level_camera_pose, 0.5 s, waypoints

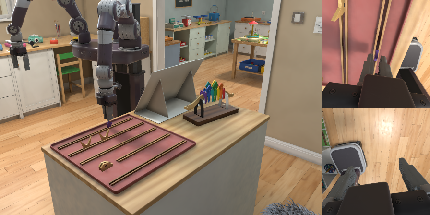R -845 452 1709, 0 100 0, -87 0 50, 94. L -256 583 1268, 0 100 1, -73 0 68, 14. Base. Camera 650, 0 39 92, 100 0 0
R289613677500600500413500550094 L436646567500600501427500568014 B500500500

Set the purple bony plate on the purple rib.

L436652567
